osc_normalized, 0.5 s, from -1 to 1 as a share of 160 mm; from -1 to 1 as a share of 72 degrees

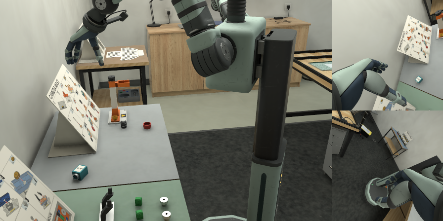R 205 -644 286, 1 1 -100, -81 59 0, 26, tips 12 12 104, 12 66 105, 6 36 62, -8 34 55. L 397 396 441, 0 0 -100, -100 0 0, 81, tips 13 10 103, 18 -89 104, 3 -89 105, -11 -90 102. Base. Camera -216 1158 710, 39 -82 -42, -91 -42 -3

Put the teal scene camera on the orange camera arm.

[0.000, -0.003, -0.001, 0.000, 0.000, 0.000, 0.36, 0.000, 0.000, 0.000, 0.000, 0.000, 0.000, 0.000, 0.000, 0.000, 0.000, 0.000, 0.000, -0.001, -0.002, 0.001, 0.000, 0.000, 0.000, -1.00, 0.000, 0.000, 0.000, 0.000, 0.000, 0.000, 0.000, 0.000, 0.000, 0.000, 0.000, 0.000, 0.161, -0.094, -0.170]
